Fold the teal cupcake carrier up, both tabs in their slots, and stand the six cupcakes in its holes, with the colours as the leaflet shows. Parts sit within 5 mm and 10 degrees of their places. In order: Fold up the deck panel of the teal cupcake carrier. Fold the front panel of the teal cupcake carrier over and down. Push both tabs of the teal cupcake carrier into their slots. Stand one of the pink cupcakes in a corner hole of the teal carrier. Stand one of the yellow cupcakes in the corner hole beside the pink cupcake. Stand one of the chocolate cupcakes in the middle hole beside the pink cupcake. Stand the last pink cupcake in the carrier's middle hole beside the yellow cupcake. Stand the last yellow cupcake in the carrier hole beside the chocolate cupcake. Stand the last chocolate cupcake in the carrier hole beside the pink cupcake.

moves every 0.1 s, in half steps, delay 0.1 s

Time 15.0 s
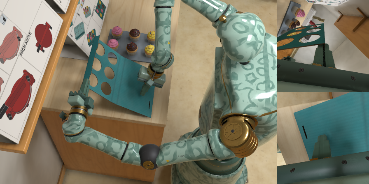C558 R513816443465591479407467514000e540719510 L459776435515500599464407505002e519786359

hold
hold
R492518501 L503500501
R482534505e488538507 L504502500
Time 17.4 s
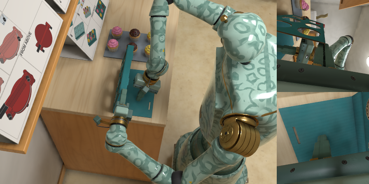C558 R509829443464591479407467514000e536733510 L495786430514498599519402496002e547813344

L485546501497500510500
R499502503 L489534500497500503500
R499478503
R501448502499500498500
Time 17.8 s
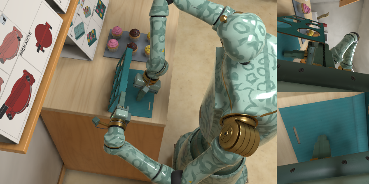C558 R509828443465591479407467514000e536731511 L494792430514499599529405495002e547814345

R507416502497500493500 L499508498498500501500
R515400505498500484500 L506506498500500504500
R523398509497500475500 L524510495500500506500
R527402509495500470500 L544516492499500509500
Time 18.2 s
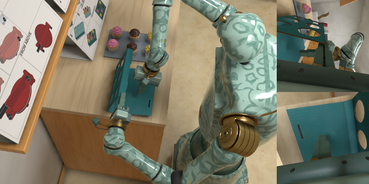C558 R511810445472594478404475514000e544716515 L495793430515499599532405495002e549815343

R533414509494500468500 L560530490501500513500
R535428508493500466500 L570540488501500519500
R527450509493500466500 L570548488504500526500
R513468512493498466530 L565552490503500531500
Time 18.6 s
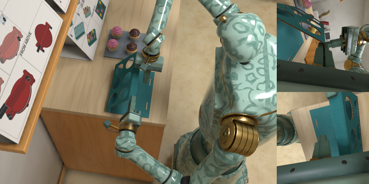C558 R517795447491596475401495515000e550712521 L506798428514500599540409494002e559818339

R500492511494498468500 L549548494503502531500e551512487
R489510511495500470540 L533540496503502531500
R481522512497500475525 L518530497503502531500
R477528513498500484500 L510520498504502526500
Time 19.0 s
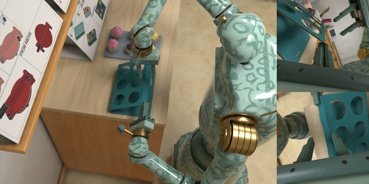C558 R518792449514595471403518515050e548717523 L517808427514500599560421491002e571821336

R485534523498500490500 L506510498502502516500
R492534531500500496500 L502504499
R499522524
R501508508500500500500
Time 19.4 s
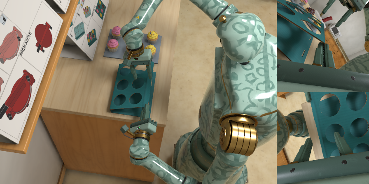C558 R514799454522593470405527514055e546724523 L518810426515499599570429489002e572821335

hold
R500498500
R502502499
R512522493500500496500
R525544486499500492495e486520490
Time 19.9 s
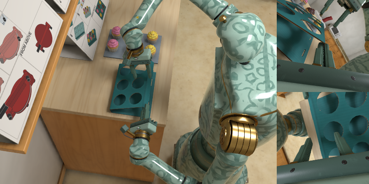C558 R514800455522593470405527514055e546724524 L518810427515499599570429489002e571821335

R522546485
R515538488499500498500
R512528491
R506518493500500500460
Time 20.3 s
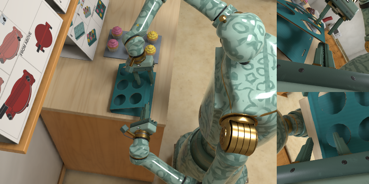C558 R518809452526592470406531514050e543729522 L518810427515499599570429489002e571821335

R503508497500500500460
R502502499500500500477
hold
L500498500499500498500
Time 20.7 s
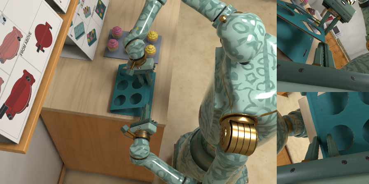C558 R519811451527591470407533514021e542730521 L518810426515500599571431489002e572821335

R500502500 L498500501502500512500
R497502499 L496502500504500528500
R496502500 L494502500507500540500
L492502501507500547500
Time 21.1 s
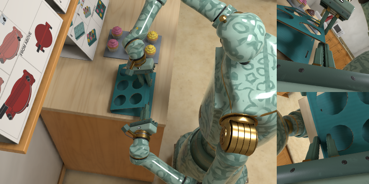C558 R519811451528591470407533515018e542730521 L518811426515500599579440488002e571821335

R498502501 L494502502506500545500
L494502502506500538515
L496500501502500523514e498504507
L498500501501500508500
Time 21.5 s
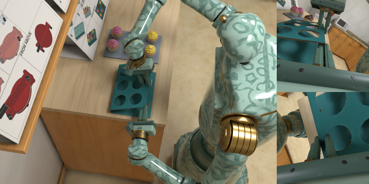C558 R518812451527592470406532514013e542730521 L516812427515500599595473486017e570821335

hold
L501500497
L498498479
R500500500 L491498460496496495484
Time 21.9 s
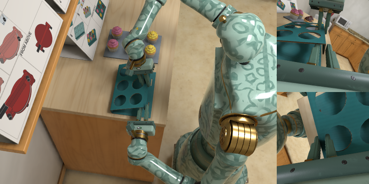C558 R518812451527592470406532514013e542730521 L516812427515500599595474485016e570821336

R502504499 L472500455476482481500
R507510506501500502500 L453502456455464466500
R513522512506498510500 L442502465441454456500e476472454
R518534514509494524500 L443496481440450454500e448470475
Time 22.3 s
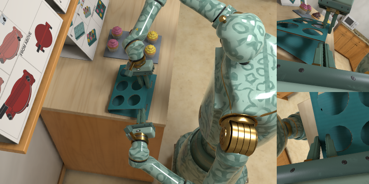C558 R518813450525592468406531517014e542731522 L511812420501520598590457508000e568817327

R514536503507494529500 L455494511442454454500e420470505
R511538500506496528500e499496498 L458498525442452456500e394464530
R506534500506498526500e498508501 L458502535442452456500
R506530498504500522500e500518506 L460504545442454456500e358426565
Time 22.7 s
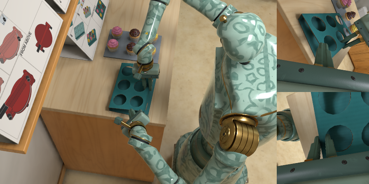C558 R520820451509596473402513515013e543730522 L502812421485557581566445551000e554812329

R504520499502500516500e500518506 L463506555442454456500e351392574
R502512499500500511500e501516508 L468510551446456459500e371380582
L479504529465472475500e425418556
R502502499
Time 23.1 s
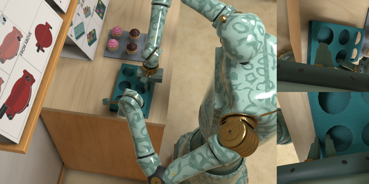C558 R521825451497597475401500515013e542733523 L493814432488589545525459588000e525792344

hold
hold
L499530520e501504508
L496560534e500504517
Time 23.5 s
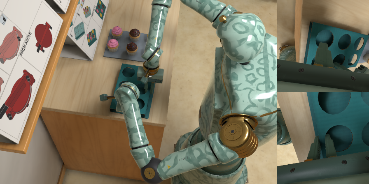C558 R521825451496597475401500515013e542733523 L492814433489591539520463591000e522788348

L494564534e498502518
R500500500 L495554526e496498512
L498542516e500502506
R500500500 L499530509
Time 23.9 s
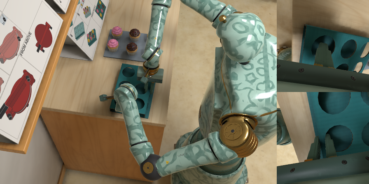C558 R521825451496597475401500515013e542733523 L491826439490592539520464591000e521788351

R502502499 L501514502
R504504499 L500508500
R504508499
R502512499
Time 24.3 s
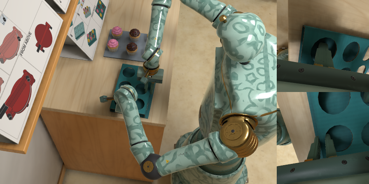C558 R521826451496597475401500515013e542734523 L491830440490591539520463591000e522789351

R498510501
R494504500
R492504501
R490504502
